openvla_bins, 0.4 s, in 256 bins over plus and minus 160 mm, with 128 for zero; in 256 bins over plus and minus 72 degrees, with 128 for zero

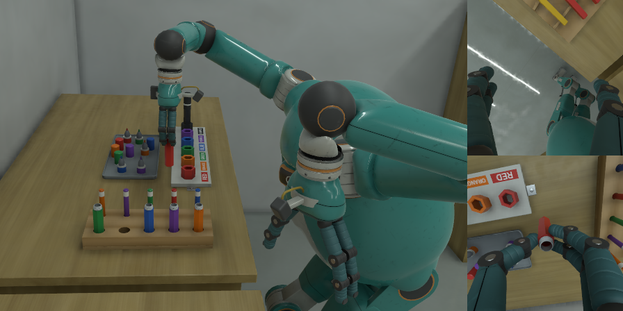R -163 -44 1306, -5 92 38, -3 38 -93, 11, tips 0 -15 145, 12 13 146, -12 12 146. L 104 156 745, -5 91 41, -65 -34 68, 126, tips 0 75 145, 12 -74 147, -12 -74 147. Base. Camera 653, 5 -91 -40

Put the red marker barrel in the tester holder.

142 124 183 129 118 124 0 128 128 128 128 128 128 128 128 128 128 128 128 128 128 128 255 128 128 128 128 128 128 128 128 128 128 128 128
